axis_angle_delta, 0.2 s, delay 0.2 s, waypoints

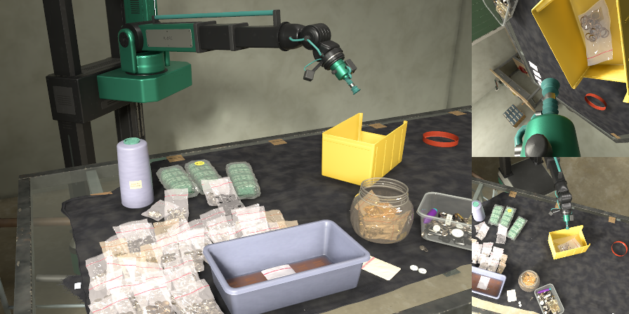R 898 -275 226, 68 -22 -70, -59 42 -69, 40. Camera 1104 -1575 558, -37 85 -37, 92 39 -2

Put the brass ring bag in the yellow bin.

done
